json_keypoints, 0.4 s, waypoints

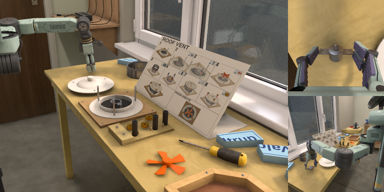R 685 268 47, 16 12 -98, -29 -94 -16, 85. Base. Camera 134 -1264 568, 46 79 -40, 86 -50 1
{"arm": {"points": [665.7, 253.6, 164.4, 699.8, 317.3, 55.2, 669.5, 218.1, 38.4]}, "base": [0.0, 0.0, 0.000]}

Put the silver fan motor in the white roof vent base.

{"arm": {"points": [628.7, 272.4, 157.2, 693.2, 313.8, 54.1, 668.2, 226.2, 44.1]}, "base": [-0.4, 0.3, 0.000]}
